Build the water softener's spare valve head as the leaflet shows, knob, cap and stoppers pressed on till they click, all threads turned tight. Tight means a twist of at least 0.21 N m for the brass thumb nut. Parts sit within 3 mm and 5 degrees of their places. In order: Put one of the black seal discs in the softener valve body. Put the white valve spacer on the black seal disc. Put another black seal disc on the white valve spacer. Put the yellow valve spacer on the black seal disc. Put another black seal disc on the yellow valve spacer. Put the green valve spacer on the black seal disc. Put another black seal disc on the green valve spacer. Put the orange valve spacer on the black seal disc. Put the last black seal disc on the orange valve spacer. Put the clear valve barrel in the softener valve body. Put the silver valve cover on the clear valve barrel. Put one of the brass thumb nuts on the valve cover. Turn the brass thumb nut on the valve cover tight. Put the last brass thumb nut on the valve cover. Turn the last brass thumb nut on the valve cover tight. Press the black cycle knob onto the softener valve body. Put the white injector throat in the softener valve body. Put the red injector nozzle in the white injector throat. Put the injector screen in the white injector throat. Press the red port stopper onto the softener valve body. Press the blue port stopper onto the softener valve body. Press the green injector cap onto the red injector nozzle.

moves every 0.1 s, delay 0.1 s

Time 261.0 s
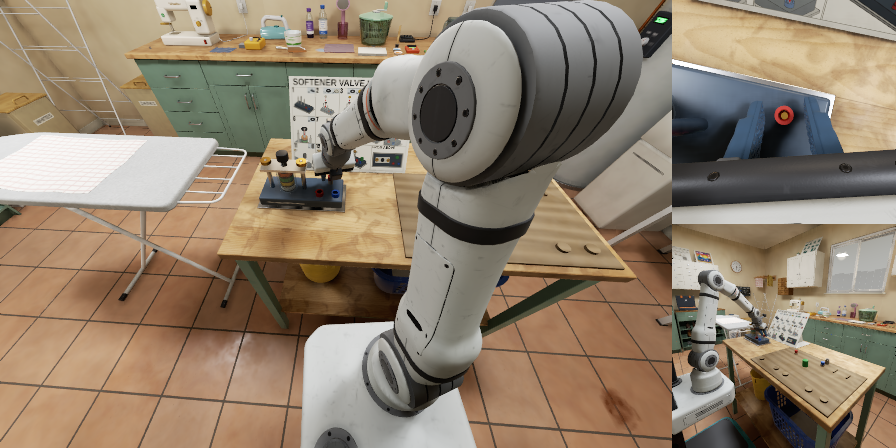C551 R493617393489587548597500523034e526517290

R510478482500501500500
R520474480500504500500
R534479487500507500500
R547490498500510500500
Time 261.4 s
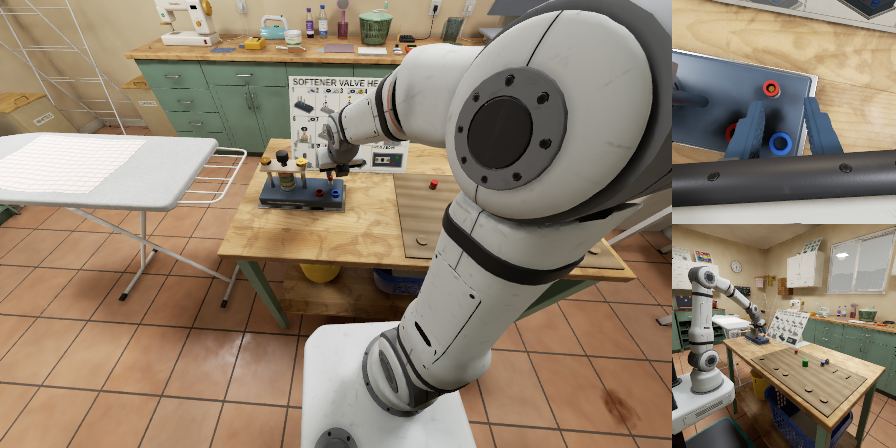C551 R499608386490587549598500519034e530515280

R554501506499512500500
R556503509499512500500
R556503509500513499500
R557503509500514499500
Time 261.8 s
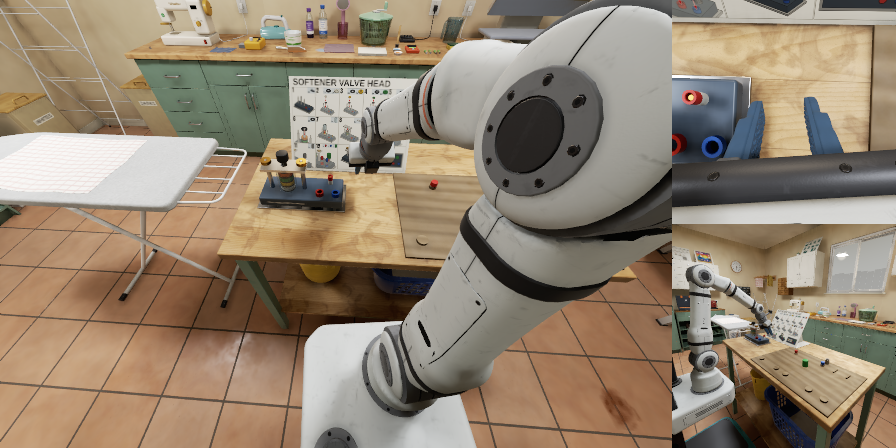C551 R522607388498587549600501502034e533515277

R557503509500514499500
R557503509500514499500
R557503509500513499500
R557503509500513499500
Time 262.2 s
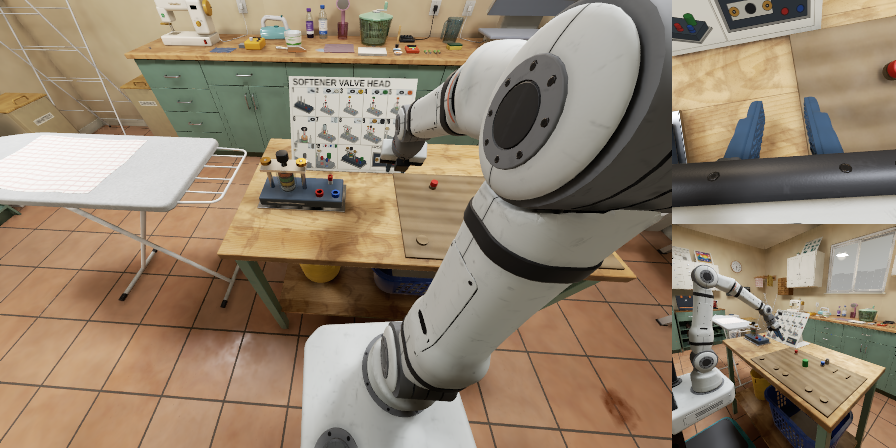C551 R546608392509587548598500482034e535515280

R557504509500513500500
R557504508501512500500
R557503508500511499500
R556503509500510499500
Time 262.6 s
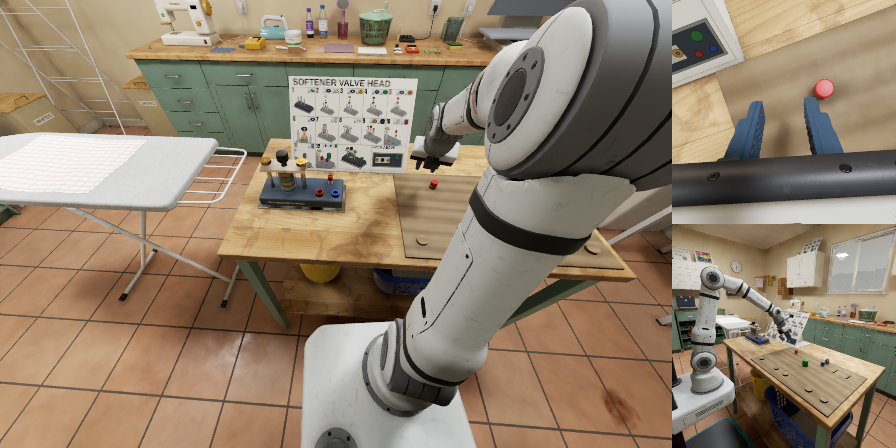C551 R570610395517587546594501465034e539516287

R556503509500510499500
R557503508500510499500
R556503508500511499500
R556504509500511499500
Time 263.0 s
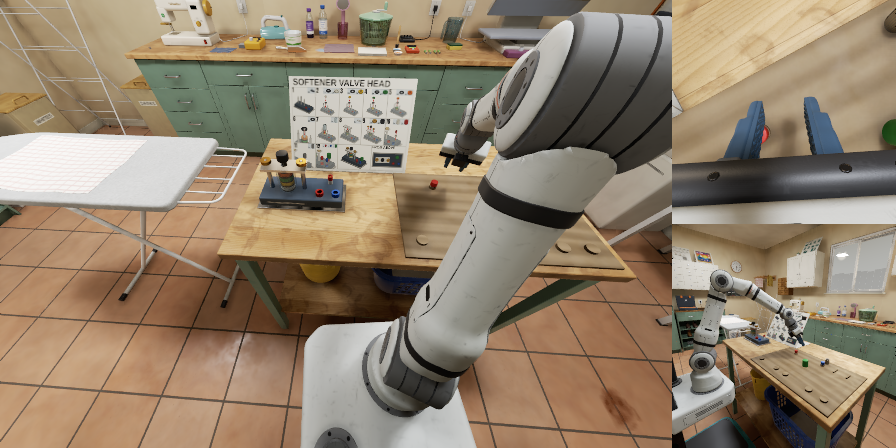C551 R594611399524587543587500451034e546519296

R556504509500511499500
R556503508501511500500
R555503507501510500500
R553503507500509499500
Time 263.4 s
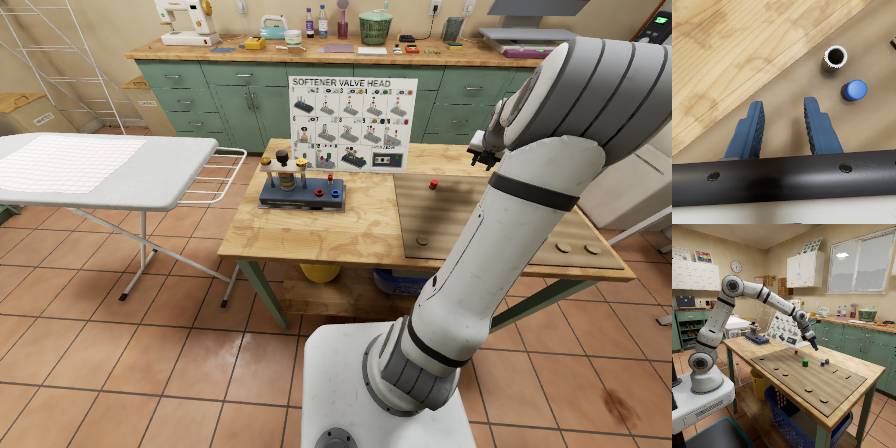C551 R618612403530587539579501438034e556524305

R546503506500508499500
R535502505500507499500
R521500503500505499500
hold
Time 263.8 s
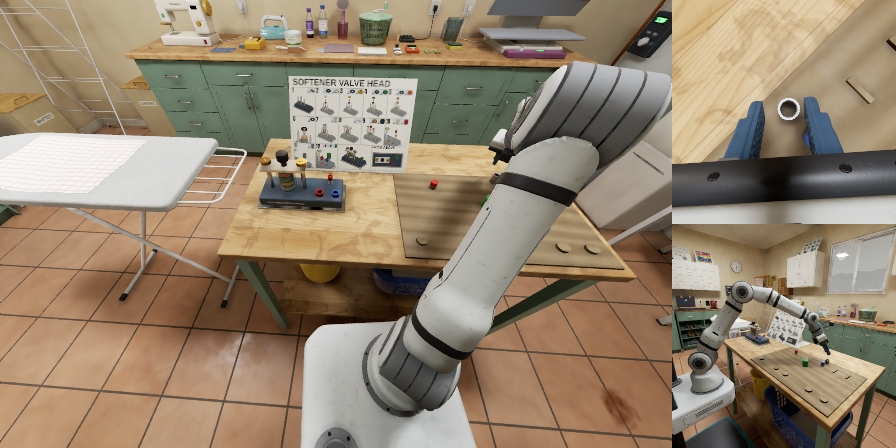C551 R636613405535587535571500430034e566531312

R501500500
hold
R500500500
R500504500
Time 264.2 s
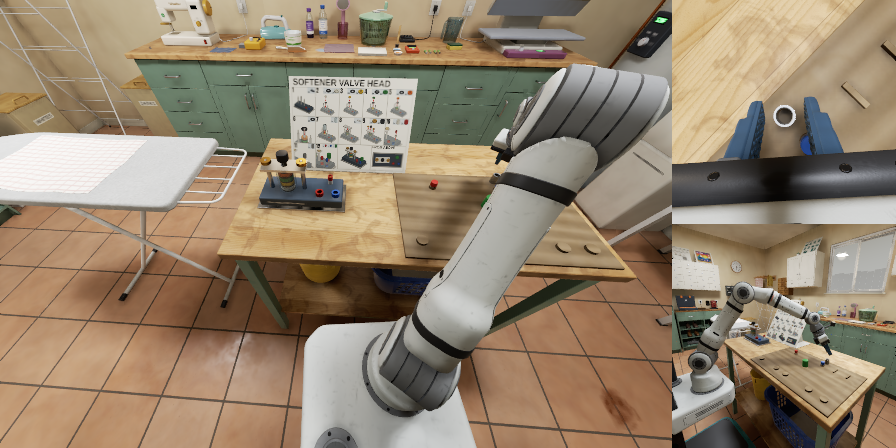C551 R637614405535587535570500429034e567532313

R499512500
R499520500
R499524500
R499524500
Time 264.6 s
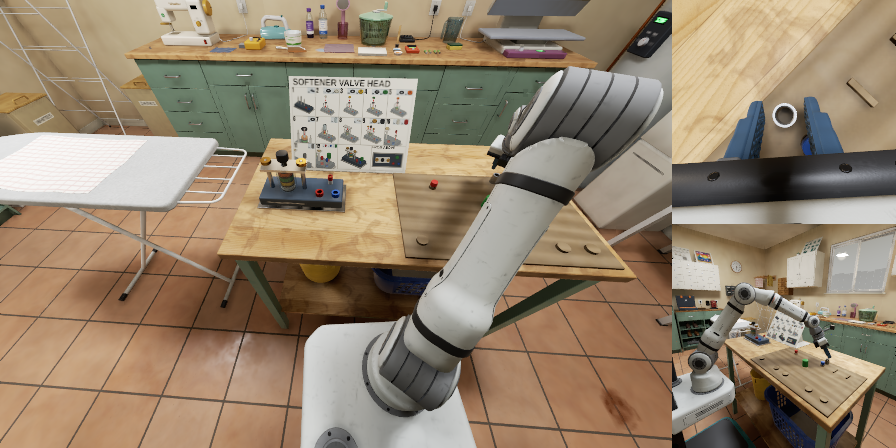C551 R637620405535587535570500429034e567532314

R499521500
R500513500
R500506499
hold
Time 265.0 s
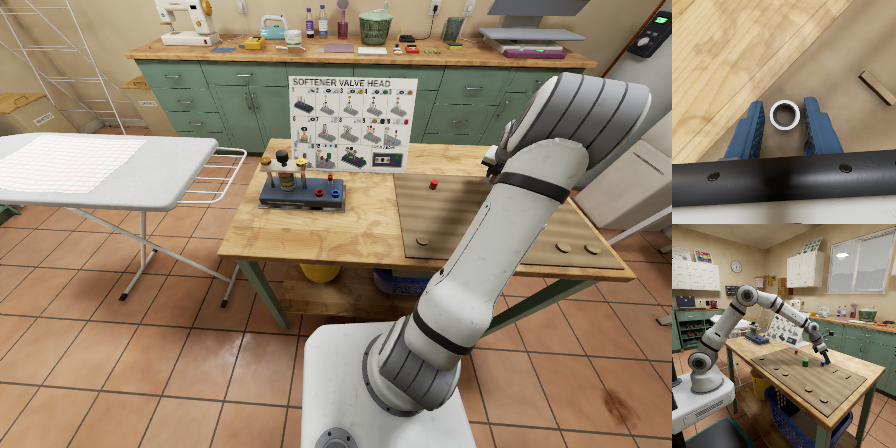C551 R637627406536587535570500429034e569535317

hold
hold
R500500500500500500466
hold
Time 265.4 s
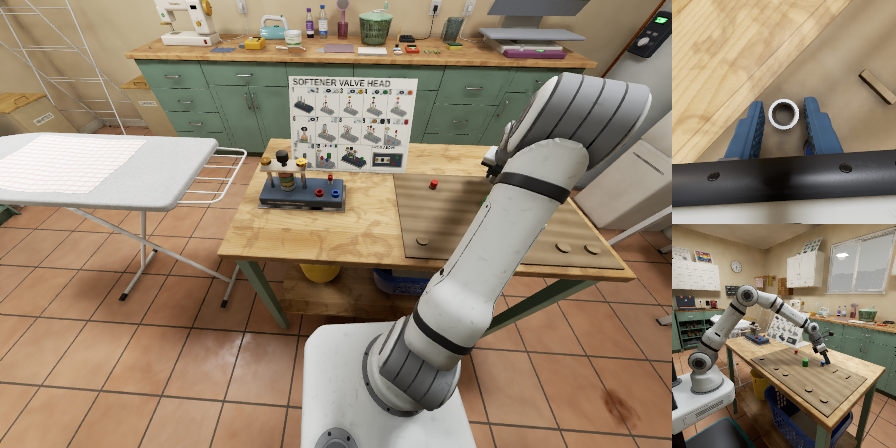C551 R636627405536587535570500429034e569535317

hold
hold
hold
hold
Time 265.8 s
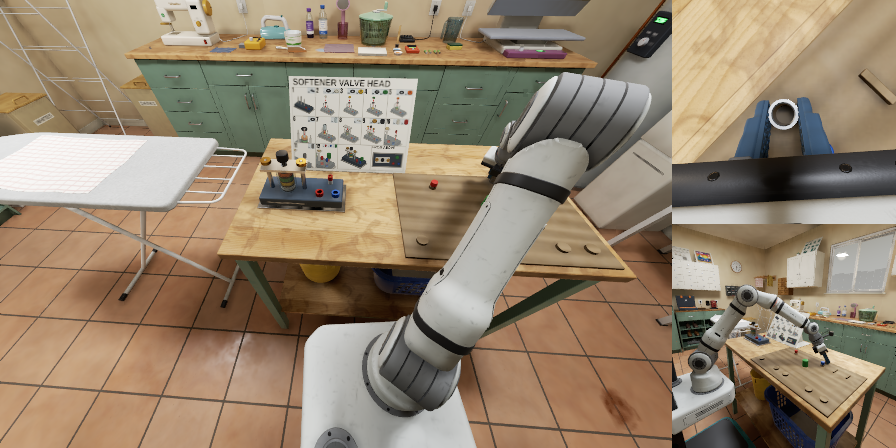C551 R636627405536587535570500429023e569535317

R499493500
R498483499
R488478495500498500500
R471482490500495500500
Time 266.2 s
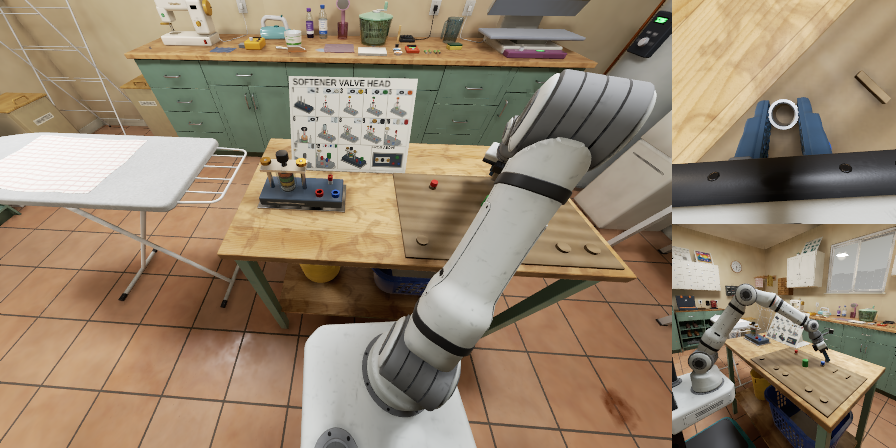C551 R636623405535587535571500429023e568534315

R457488485500494500500
R451493483500493501500
R449495484500493501500
R448495486500493501500
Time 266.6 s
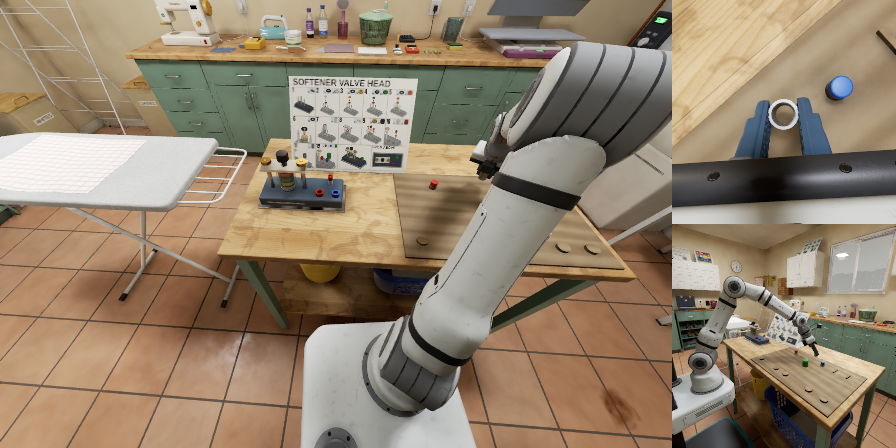C551 R617618399532587538577500436023e558526306

R448495488500492500500
R447495490500490500500
R446495493499489501500
R446495495499489501500
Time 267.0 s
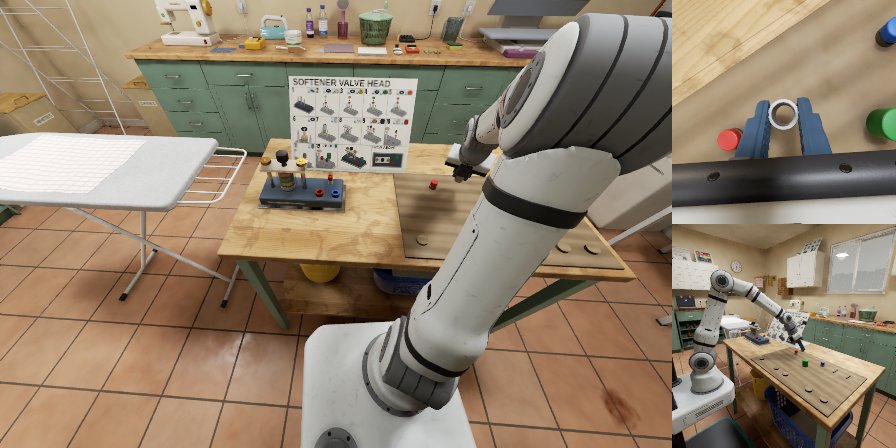C551 R595616393527586542585500447023e548520296

R446494497500489501500
R446494498500489501500
R446494498500489501500
R445494498500489500500
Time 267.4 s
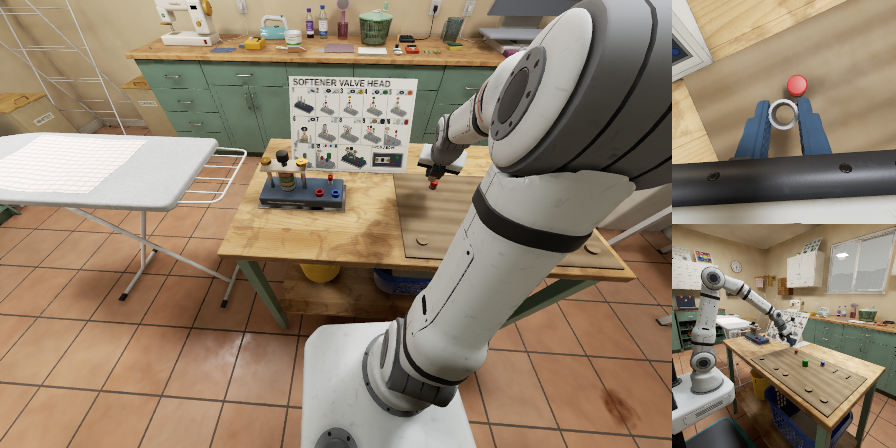C551 R574614392521587545591500459023e541517288

R445493498500488500500
R445493499500487501500
R445494499499487501500
R444494499500486501500
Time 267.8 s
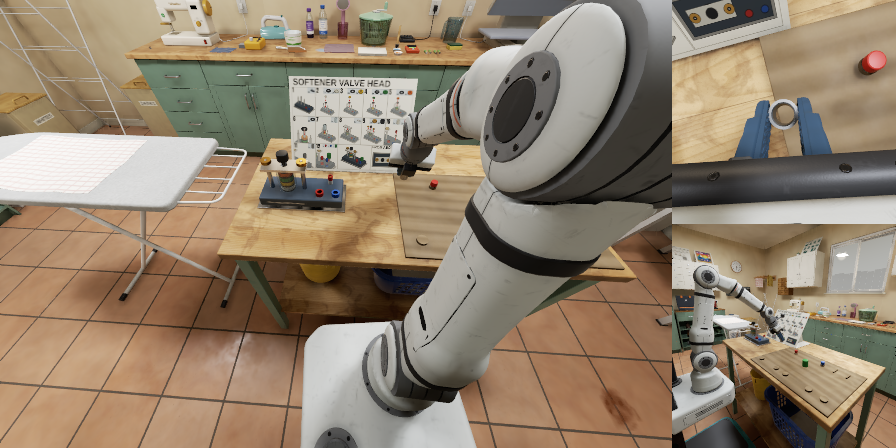C551 R551611391513587548597499476023e536515282

R444494499500485501500
R445494499500484501500
R445493498500485500500
R445493497500487500500
